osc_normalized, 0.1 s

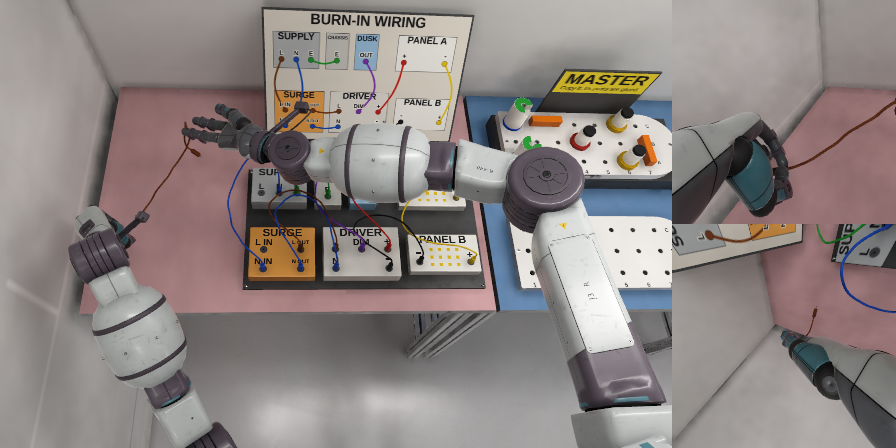R 902 242 355, 59 70 41, 34 25 -91, 35, tips 72 128 91, 37 177 120, 6 189 126. L 773 464 100, 16 -21 -96, -79 -62 0, 0, tips 25 -49 134, 29 -67 137, 9 -56 78. Base. Camera 216 198 1201, 38 -18 -91, -28 -96 7

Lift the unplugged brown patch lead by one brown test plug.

[0.000, 0.000, 0.000, 0.000, 0.000, 0.000, 0.42, 0.000, 0.000, 0.000, 0.000, 0.000, 0.000, 0.000, 0.000, 0.000, -0.004, 0.006, -0.003, 0.000, 0.000, 0.000, 0.99, 0.000, 0.000, 0.000, 0.000, 0.000, 0.000, 0.000, 0.000, 0.000, 0.000, 0.000, 0.000]
